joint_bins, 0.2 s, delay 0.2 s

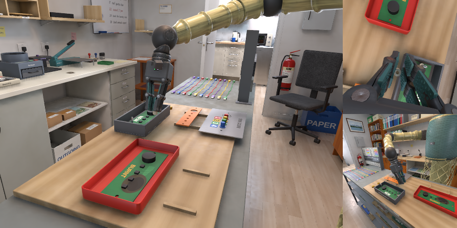R joints 90 22 72 90 107 56 -48, 741 112 120, -12 36 -93, 94 33 0, 15. Torso joints 743. Camera 235 671 367, 57 -74 -34, -78 -62 3

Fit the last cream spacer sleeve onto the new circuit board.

126 133 131 115 134 135 109 24 128
